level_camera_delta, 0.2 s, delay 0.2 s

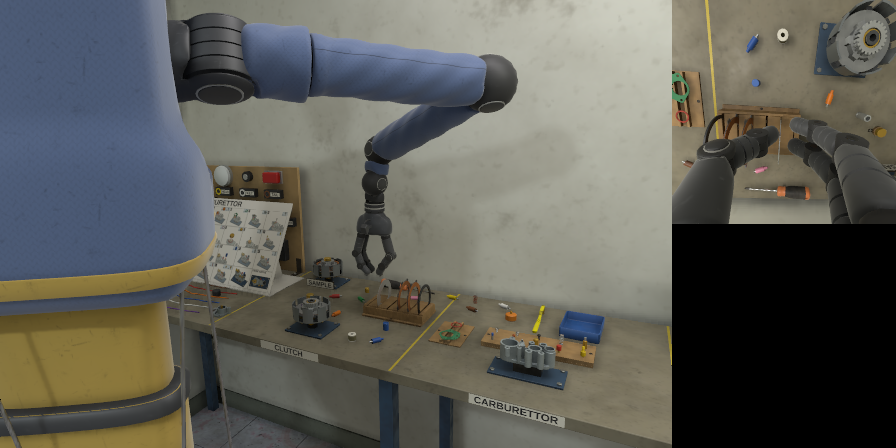R 96 468 1421, -3 100 2, -86 -4 51, 12, tips 0 -18 177, 15 17 178, -15 16 178. Base. Camera 632, -1 22 97, 100 4 0

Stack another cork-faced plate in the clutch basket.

R583501515500500500501t500500500i500500500m500499500 B500500500
